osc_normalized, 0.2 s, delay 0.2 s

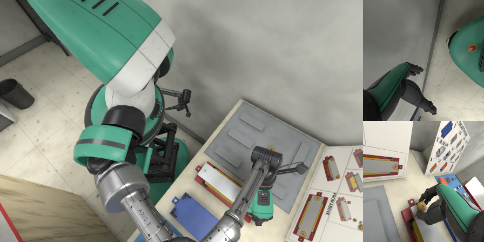R 490 -264 914, 0 0 -100, 9 -100 0, 22, tips 16 28 124, 24 64 125, 6 65 125, -10 43 55, -22 42 51. L 96 308 605, -80 -2 -60, -51 -51 69, 96, tips 15 12 123, 21 -106 124, 4 -106 125, -13 -107 122, -28 -104 102. Base. Camera 275 -340 1574, -10 50 -86, 99 13 -4

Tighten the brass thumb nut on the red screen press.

[-0.001, 0.005, 0.000, 0.002, 0.002, 0.611, 0.34, 0.001, -0.028, 0.000, 0.004, 0.033, 0.001, 0.000, 0.025, 0.000, 0.001, -0.004, 0.006, 0.000, 0.000, 0.000, 0.000, 0.000, 0.000, 0.000, 0.000, 0.000, -1.00, 0.000, 0.000, 0.000, 0.000, 0.000, 0.000, 0.000, 0.000, 0.000, 0.000, 0.000, 0.000, 0.000, 0.000, 0.000, 0.000, 0.000, 0.000]
